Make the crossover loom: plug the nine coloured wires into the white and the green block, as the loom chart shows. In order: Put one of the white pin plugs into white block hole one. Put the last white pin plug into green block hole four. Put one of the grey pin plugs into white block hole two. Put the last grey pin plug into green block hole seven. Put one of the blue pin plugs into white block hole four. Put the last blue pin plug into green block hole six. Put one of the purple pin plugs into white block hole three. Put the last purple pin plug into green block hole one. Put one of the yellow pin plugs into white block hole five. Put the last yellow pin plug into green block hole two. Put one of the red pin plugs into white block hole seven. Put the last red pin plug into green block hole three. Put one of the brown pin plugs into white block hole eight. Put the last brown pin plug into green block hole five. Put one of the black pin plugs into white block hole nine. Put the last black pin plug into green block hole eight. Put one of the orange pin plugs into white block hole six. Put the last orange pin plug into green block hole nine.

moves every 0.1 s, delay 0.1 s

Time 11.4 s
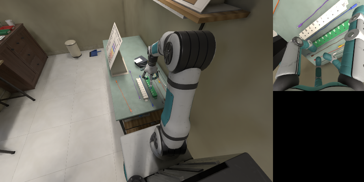C553 R528650397500600500596500529026t500479632i611464631m513517632r487517632l389464631e534537309 E483553

hold
hold
E494499
E479496
E466494
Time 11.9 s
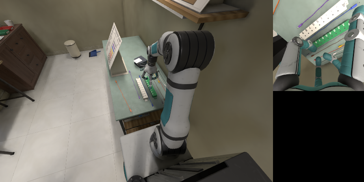C552 R524650398500600500595500532026t500479632i611464631m513517632r487517632l389464631e532537310 E481552

E468494
hold
hold
hold
hold
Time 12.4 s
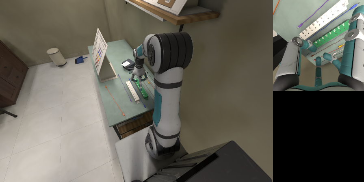C551 R505651399500600500591500542026t500479632i611464631m513517632r487517632l389464631e523537313 E475551

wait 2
R502500500
R510505503
R520512507t500503498i501500499m498498498r502498498l499500499
R531519511t500501500i502499498m499499500r501499500l498499498
R539524514t500501500m499499500r501499500
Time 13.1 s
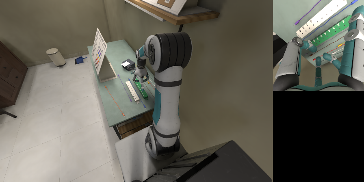C551 R513656402500600500591500542023t500480631i611464631m512516631r488516631l389464631e525539317 E475551

R543527516t500506497i499500500m497496498r503496498l501500500
R545528517501501500500t500500501i501500499m500500501r500500501l499500499
R545528517t500501500m499499500r501499500
R544528516t500498502i503499498m501501502r499501502l497499498
R540526516i504499496l496499496
